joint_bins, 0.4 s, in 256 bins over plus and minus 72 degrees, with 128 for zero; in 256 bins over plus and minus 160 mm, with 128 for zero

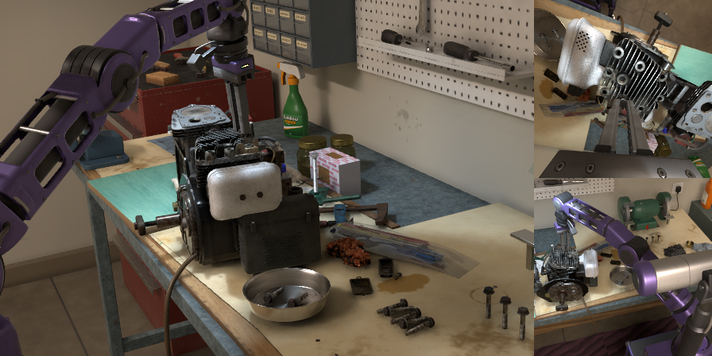R joints -33 54 6 31 -5 88 24, 584 392 257, 10 8 -99, -22 97 5, 12. Torso joints 117. Camera 34 -1009 663, 37 87 -32, 91 -41 -7

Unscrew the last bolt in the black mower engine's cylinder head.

131 129 139 127 119 129 41 0 128
